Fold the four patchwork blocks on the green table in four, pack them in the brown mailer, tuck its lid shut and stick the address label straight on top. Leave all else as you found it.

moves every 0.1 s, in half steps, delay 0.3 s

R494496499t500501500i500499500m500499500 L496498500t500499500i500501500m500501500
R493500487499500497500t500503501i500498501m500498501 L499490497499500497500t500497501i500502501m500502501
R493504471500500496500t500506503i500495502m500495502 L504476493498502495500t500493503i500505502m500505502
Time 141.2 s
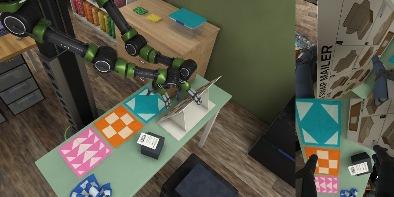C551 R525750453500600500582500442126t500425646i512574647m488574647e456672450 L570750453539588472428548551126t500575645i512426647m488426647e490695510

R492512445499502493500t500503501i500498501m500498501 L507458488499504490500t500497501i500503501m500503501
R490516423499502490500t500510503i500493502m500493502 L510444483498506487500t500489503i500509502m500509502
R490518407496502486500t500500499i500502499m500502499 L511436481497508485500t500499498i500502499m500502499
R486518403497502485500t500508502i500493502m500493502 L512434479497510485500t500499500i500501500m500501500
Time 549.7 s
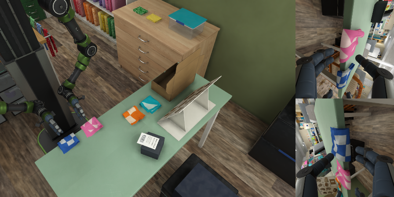C551 R372802426566548443466588534051t500465646i512533647m488534647e283729424 L403801456557548433534412466051t500534645i512467647m488466647e406729544

L504508497496500495500
hold
hold
hold
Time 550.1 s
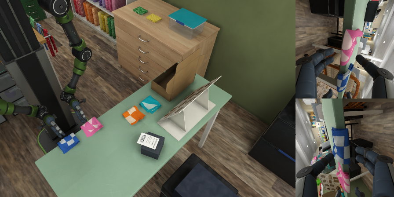C551 R373806425571535439476594525051t500465646i512533647m488534647e291732432 L404805454561535428525406475051t500535645i512466647m488466647e398732537

hold
R505506496498500499500t500498500i500502500m500501500 L505500496498500499500t500502500i500498500m500498500
R509510491t500497500i500504500m500503500 L510500490499500497500t500503500i500496500m500496500
R519516486495500497500t500497500i500503500 L520500481497500496500t500503500
R526516478496500495500t500497500i500503500m500503500 L526500473496500495500t500503500
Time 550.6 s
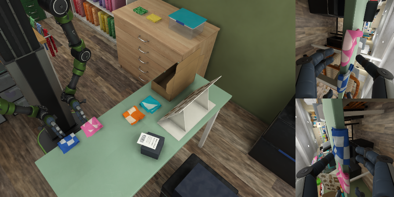C551 R374806425571534438476594525051t500465646i512533647m488534647e292732433 L404805454561534428524406476051t500535645i512466647m488466647e397732536

R533512470 L534502468
R533508466t500499500 L536502465t500501500
R531504469 L530502471
R524500474i500499500m500499500 L522498478t500497500i500503500m500503500
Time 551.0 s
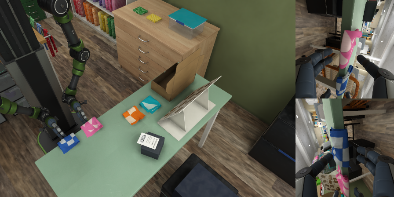C551 R376808423571532438477595523057t500462646i512537647m488536647e295733437 L407805452561532428523405477058t500538645i512463646m488463647e395733536

R515488485t500504500i500497500m500497500 L511494488t500496500
R507478492t500503500 L505490496t500497500i500503500m500503500
R501474498m500498500 L500488500t500498500
R497476501t500506499i500495499m500495499 L499490502t500494499i500505499m500505499
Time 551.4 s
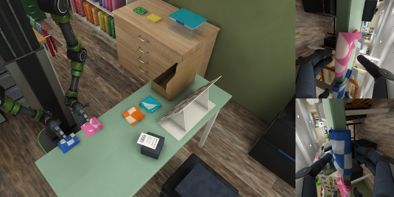C551 R381809418572531438478595523059t500461646i512537647m488537647e297734441 L412806447562531428522405478058t500538645i512463646m488463647e390733535

R496482503t500505500i500495500m500495500 L496492503t500495500i500505500m500505500
Rt500502500i500498500m500499500 Lt500498500i500502500m500502500
R496494503t500505499i500495499m500496499 L498496503t500494500i500505500m500505500
R498496503t500505500i500495500m500495500 L498496503t500496500i500504500m500505500
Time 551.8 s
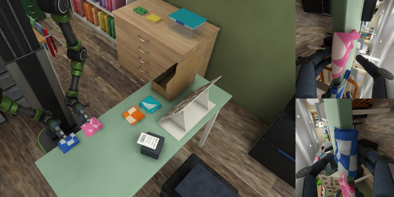C551 R382806417572531438478595523052t500465645i512534647m488534647e293733440 L412804446562531428522405478051t500534645i512467646m488466647e391733536

L497498505t500496500i500504500
R497498505t500504501i500496501m500496501 L495498504t500496500i500504500m500505500
R495498504t500504500i500496500m500496500 Li500504500m500505500
R495500504t500505500i500495500m500495500 L496500503t500496500i500504500m500505500
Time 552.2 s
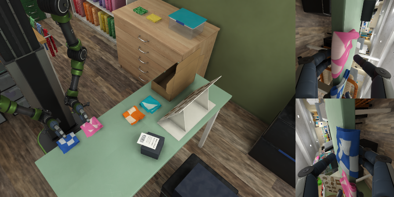C551 R382804417572531438478595523041t500471645i512529646m488529646e291733439 L412804446562531428522405478039t500528645i512472646m488472646e391733537

R495502504t500505500i500495500m500495500 L496500503t500496500i500504500m500505500
Rt500505500i500495500m500495500 L495502504t500496500i500504500m500505500
R495504504t500505500i500495500m500495500 L495504504t500496500i500504500m500505500
R495504504t500505500i500495500m500495500 L495506504t500496500i500504500m500505500
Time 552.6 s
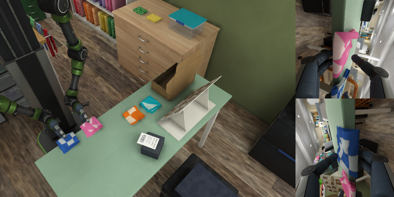C551 R381804417572531438478595523031t500476645i512524647m488524647e291733439 L412803447562531428522405478030t500524645i512476646m488477646e391733537

R495506504t500504500i500495500m500495500 L495506504t500496500i500504500m500504500
R498506503i500498499m500498499 L497506505t500496500i500504500m500504500
R498506503t500506498i500495498m500495498 L496506503t500496500i500504500
R496506503t500501500i500499500m500499500 Li500504500
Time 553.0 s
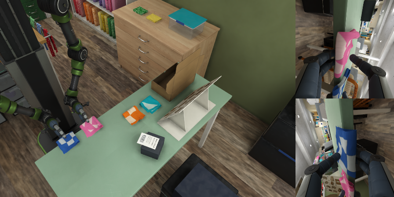C551 R381805418572531438478595523019t500482645i512518647m488518647e292733438 L411804447562531428522405478021t500519645i512481646m488483646e392733537

Rt500505498i500496499m500496499 L497502501t500498499i500502499m500503499
Rt500508497i500493498m500493498 Lt500499500i500502500m500501500
Rt500500501i500501500m500501500 L499500502t500497499m500503499
Rt500502500i500499500m500499500 Lt500499501i500501501m500502501
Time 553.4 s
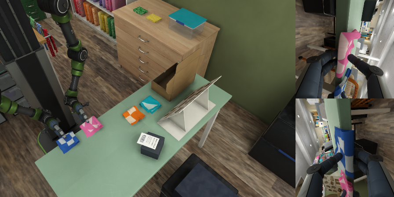C551 R380806419572531438478595523010t500487644i512514646m488514645e293733439 L411805448562531428522405478012t500515645i512485646m488487646e392733536

Rt500506498i500496499m500496499 Lt500497501i500504501m500504501
Rt500509496i500493498m500493498 Li500504500m500504500
Rt500508496i500493498m500493498 Lt500496501i500505500m500506500
Rt500507497 Lt500495500i500506500m500506500
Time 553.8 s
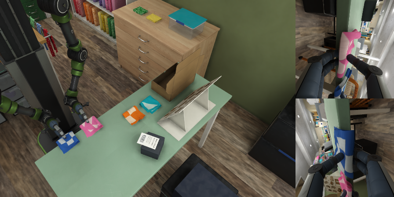C551 R380806419572531438478595523006t500490644i512512645m488512645e293733439 L410805448562531428522405478008t500513644i512487646m488489646e392733536

Lt500495500m500505500
Ri500494498m500494498 Lt500493499i500506499m500507499
Lt500497499i500507499
Li500508499m500504498
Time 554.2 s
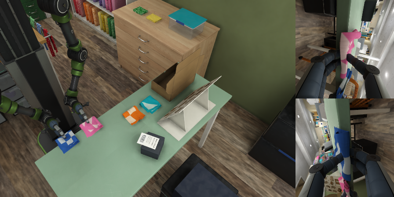C551 R380806419572531438478595523000t500493643i512510645m488510645e293733439 L411805448562531428522405478001t500510646i512491647m488493647e392733536

Lt500492497i500505498m500507497
Lt500486494i500508495m500510495
Lt500482492i500511494m500514494
Lt500481491i500512494m500514493
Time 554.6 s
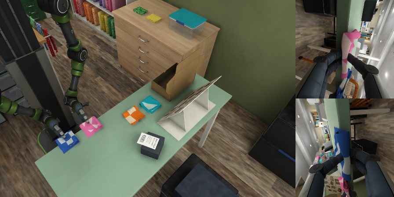C551 R380806419572531438478595523000t500493643i512510645m488509645e293733439 L410805448562531428522405478000t500511647i512494648m488494648e392733536

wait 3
R500484500504500505500 L500486500504500505500
R503466499512500511500 L501470498510500510500
R503442499519500520500 L501446498520500518500
R506422501525500525500t500507497i500494498m500494498 L504428497524500523500
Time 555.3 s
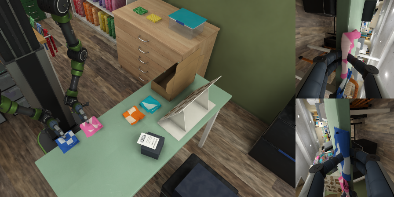C551 R380806419572531438478595523000t500493643i512510645m488509645e293733439 L410805448562531428522405478000t500510647i512493648m488494648e392733536

R513410505527498526500 L505414498527502526500
R521402512528498525500 L511408501524502527500
R531402518529498523500t500507497i500493498 L514404503524504527500
R538402521527496522500 L518404505522502526500
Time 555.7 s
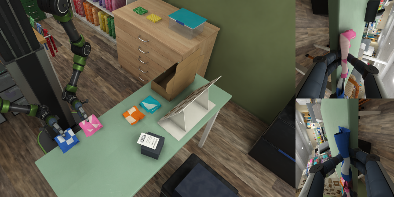C551 R381798418567545441468589532000t500493643i512509645m488509645e281730434 L411798448558544432531410468000t500510647i512493648m488494648e396730547

R544404524525494521500 L521404507521502523500
R545408525522492519500m500494498 L523406508520500522500
R548410525519490515500t500508497 L526406510516498520500
R549416523517490514500i500493497 L526410510514496519500
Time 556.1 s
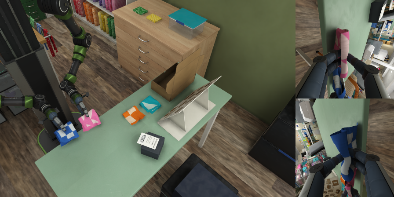C551 R385783421560563450456578545000t500493643i512509646m488509645e270726432 L413784448550562439544422456000t500510647i512493648m488494648e396724563

R544430520515492511500 L525424509510496515500
R536446518511494509500m500493497 L519442506508498511500
R522468510506496506500 L511464504
L506480501
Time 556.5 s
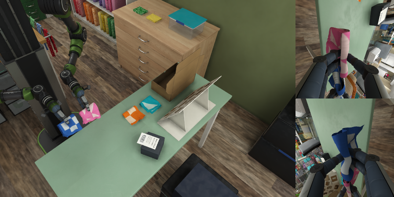C551 R393770425556573460447568551000t500493643i512509646m488509645e270726435 L417770450542573446553432450000t500510647i512493648m488494648e388720572

R503494502 L502492501
hold
hold
hold
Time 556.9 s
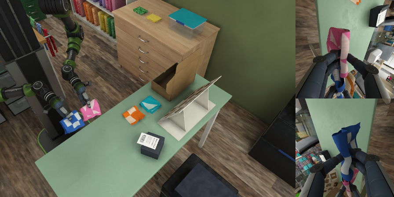C551 R396765427554576464444564552000t500493643i512509646m488509645e272728437 L419764451540576448556435448000t500510647i512493648m488494648e383718574

hold
L500500500502500501500
hold
hold
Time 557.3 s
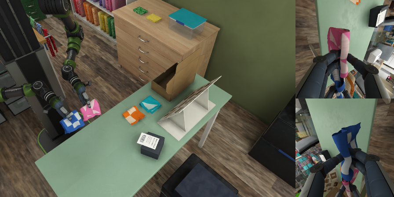C551 R396765427554576464444564552000t500493643i512509646m488509645e273728437 L419764451540576448556435448000t500510647i512493648m488494648e382718574

hold
hold
hold
hold
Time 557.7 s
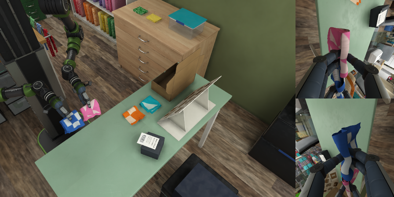C551 R396765427554576464444564552000t500493643i512509646m488509645e273728437 L419764451540576449556436448000t500510647i512493648m488494648e382719573

B500501500
B500505500
B500511500
L501500503 B500518500
B500525500
B500531500
B500536501
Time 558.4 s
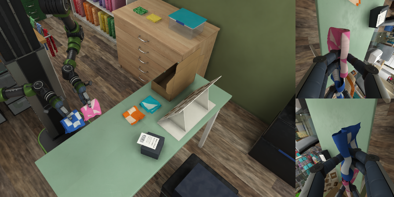C551 R397765428554576464444564552000t500493643i512509646m488509645e274728438 L420764452540576449556436448000t500510647i512493648m488494648e383719575

B499540501
B499545500
B500550500
B500555501
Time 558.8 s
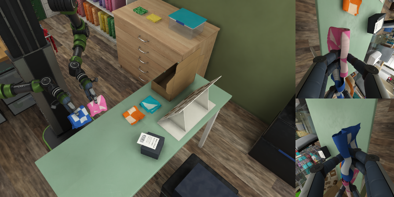C551 R407765437554576464444564552000t500493643i512509646m488509645e283728446 L430764461540576449556436448000t500510647i512493648m488494648e392718584

B500559501
B499562500
B500565500
B500567501
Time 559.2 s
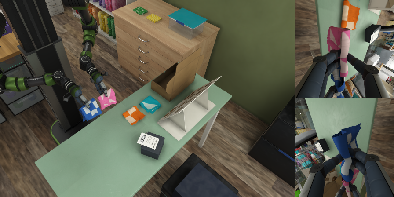C551 R421765451554576464444565552000t500493643i512509646m488509645e298728461 L444764475540576449556436448000t500510647i512493648m488494648e407719598

B500569501
B499571501
B499572500
B499573501
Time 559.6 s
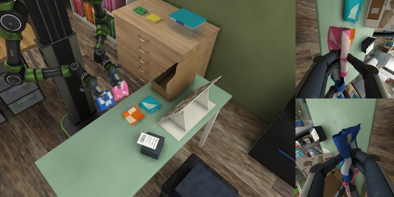C551 R441765471554576464444565552000t500493643i512509646m488509645e317728480 L464764495540576449556436448000t500510647i512493648m488494648e426719617

B500573501
B500572501
B500570500
B499569500
